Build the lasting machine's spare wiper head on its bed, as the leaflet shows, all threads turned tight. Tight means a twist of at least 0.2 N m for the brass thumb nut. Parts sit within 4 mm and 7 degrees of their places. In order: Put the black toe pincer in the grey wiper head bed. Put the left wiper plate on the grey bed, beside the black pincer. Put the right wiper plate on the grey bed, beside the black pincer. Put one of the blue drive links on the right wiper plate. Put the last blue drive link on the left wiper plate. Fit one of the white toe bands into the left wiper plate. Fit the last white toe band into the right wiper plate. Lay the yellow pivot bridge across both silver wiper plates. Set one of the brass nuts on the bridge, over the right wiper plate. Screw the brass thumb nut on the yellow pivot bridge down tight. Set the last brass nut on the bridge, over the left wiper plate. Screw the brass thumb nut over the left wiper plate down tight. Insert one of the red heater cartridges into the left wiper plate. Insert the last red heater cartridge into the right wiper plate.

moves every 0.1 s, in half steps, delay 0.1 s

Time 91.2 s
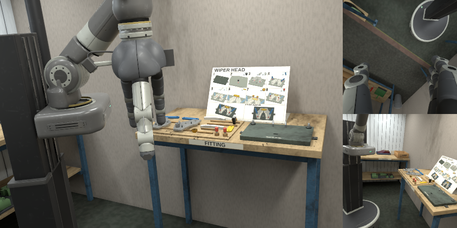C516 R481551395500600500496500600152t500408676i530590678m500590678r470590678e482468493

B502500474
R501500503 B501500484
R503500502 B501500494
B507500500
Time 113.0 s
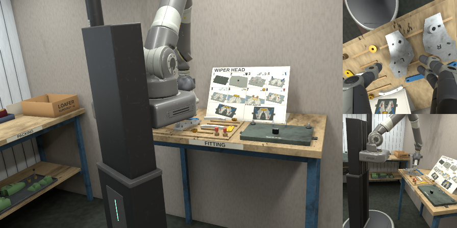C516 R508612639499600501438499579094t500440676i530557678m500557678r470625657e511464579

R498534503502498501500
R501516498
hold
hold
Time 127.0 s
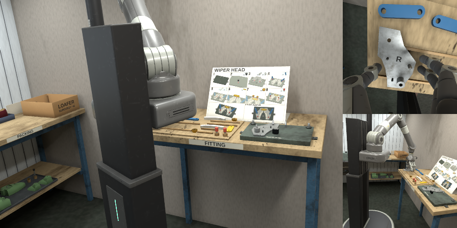C516 R477623652502600499594498466095t500439676i530558678m500558678r470625657e461477593

R500512500
hold
hold
hold
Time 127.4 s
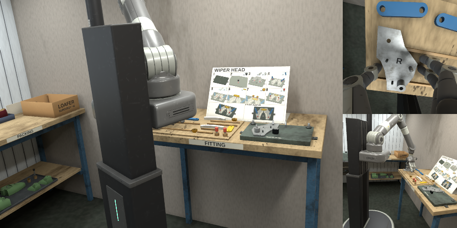C516 R477625652502600499594498466095t500439676i530558678m500558678r470625657e461478593

hold
hold
R501500498
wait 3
Rt500509500i500492500m500491500
Rt500513500i500488500m500488500
Ri500488500m500488500
Rt500499500i500488500m500500501
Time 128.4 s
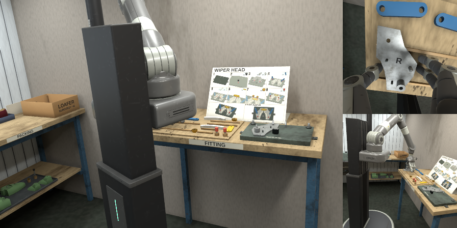C516 R477625652502600499594498466082t500446676i530550678m500551678r470625657e461478593

R503500499t500505500i500497500m500495500r500499501
Rt500520498i500489498m500483498r500495505
Rt500534494i500480496m500473496r500493506
Rt500538492i500477495m500471495r500492506
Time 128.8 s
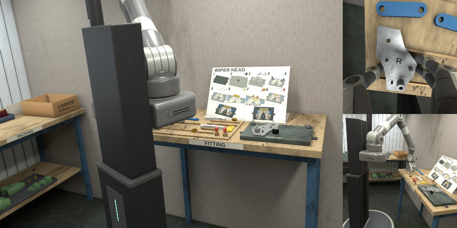C516 R477625652502600499594498466080t500447676i530544678m500550678r470623659e461478593

R501496498t500539491i500475495m500468494r500491507
R501486498t500538491i500474495m500467494r500494504
R500472500r500497502
R500456500r500499500
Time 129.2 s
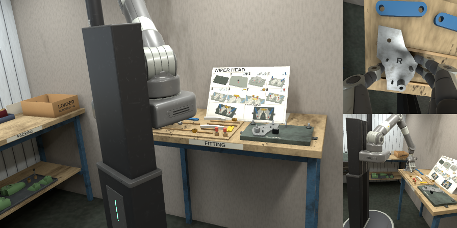C516 R477624652502600499594498466079t500448676i530544678m500551678r470608670e461476592

R513446494
R535438482
R560444469
R581462459500500500500
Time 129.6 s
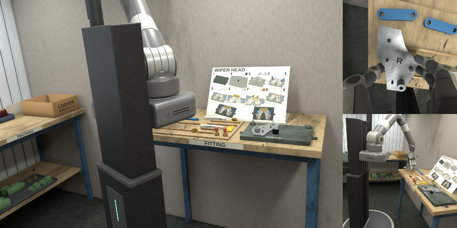C516 R482613649502600499594498466079t500448676i530544678m500551678r470603674e465468586

R590480453
R592490452
R593494451
R593496451
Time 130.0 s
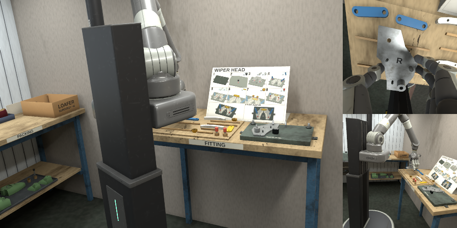C516 R502610639502600499594498466079t500448676i530544678m500551678r470602674e477463583

R593496451
R592494452
R595494452
R594494449
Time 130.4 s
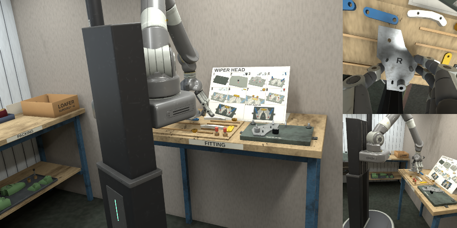C516 R523610628502600499594498466079t500448676i530544678m500551678r470602674e490461581

R593494451
R592494452
R593496451
R593496451
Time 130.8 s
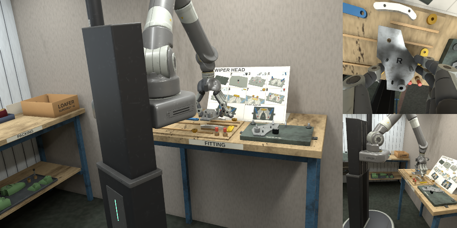C516 R544610618502600499594498466079t500448676i530544678m500551678r470602674e503460579

R593494451
R592494452
R592494452
R593494451
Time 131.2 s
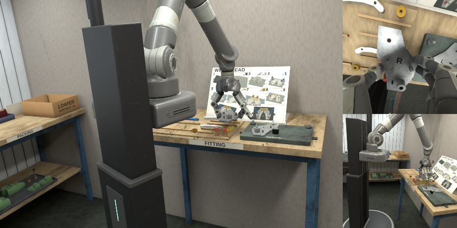C516 R565610607502600499594498466079t500448676i530544678m500551678r470602674e516462575

R593494451
R595494452
R593494451
R593494451
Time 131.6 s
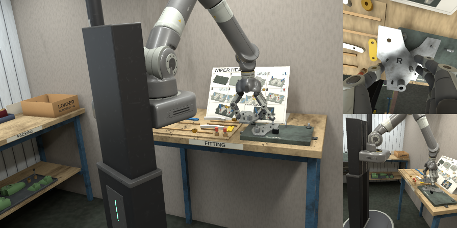C516 R586610596502600499594498466079t500448676i530544678m500551678r470602674e528465571

R592494452
R593494451
R591494451
R586494455
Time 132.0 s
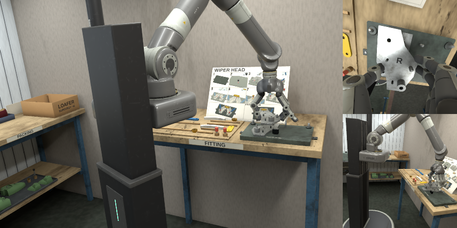C516 R607610585502600499594498466079t500448676i530544678m500551678r470602674e540471566

R571500463e541530488
R556508472
R533514481
R514514493
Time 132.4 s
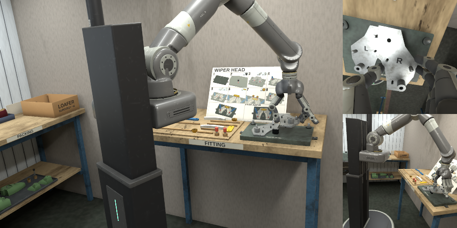C516 R622612578501600499594498466079t500448676i530544678m500551678r470602674e549477564

R501510498
R497502501
hold
hold
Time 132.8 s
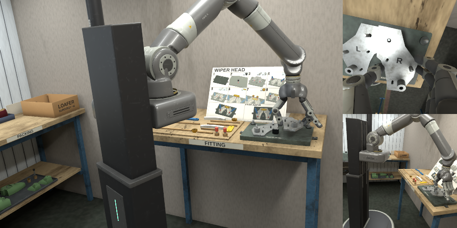C516 R622615578502600499594498466079t500448676i530544678m500551678r470602674e549479564

hold
hold
R499494502
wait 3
R497494501
R497496501
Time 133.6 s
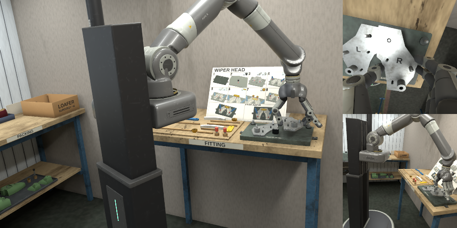C516 R622615578502600499594498466079t500448676i530544678m500551678r470602674e549479565

R497500501503500499500
R497504501
R498504499
R498504499
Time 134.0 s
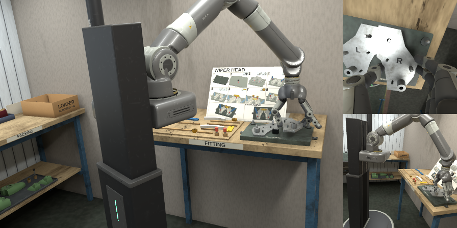C516 R622617578502600500594498466079t500448676i530544678m500551678r470602674e550479564

R500504500
R499506502
R500504500
R499504502
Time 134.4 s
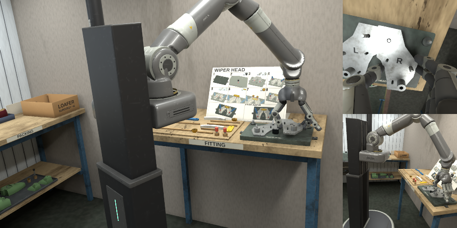C516 R622619578502600500594498466079t500449676i530544678m500551678r470602674e551480565

R499506502
R499506502
R499504502
R499504502
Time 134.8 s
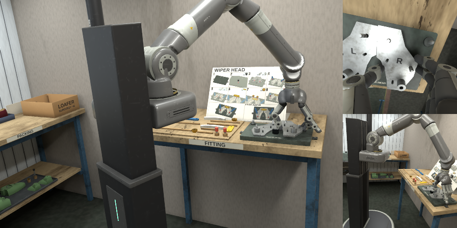C516 R622621578502600500594498466079t500449676i530544678m500551678r470602674e552482565

R499502502
hold
hold
hold
R501496503494500501500
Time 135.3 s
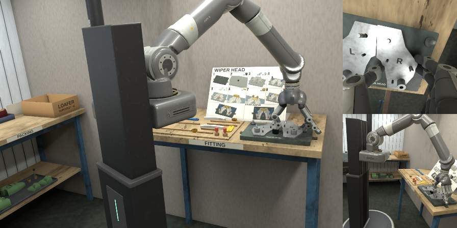C516 R622622578502600501594498466079t500449676i530544678m500551678r470602674e552482565

R501496506493498500500
R500496507491498499500
R498496503491500499500
hold
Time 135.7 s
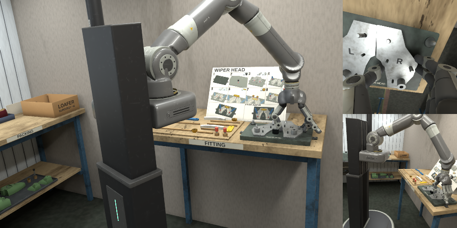C516 R622622578502600496594496467079t500449676i530544678m500551678r470602674e550484569

R497498501497500501500
hold
R500498500
R503498499
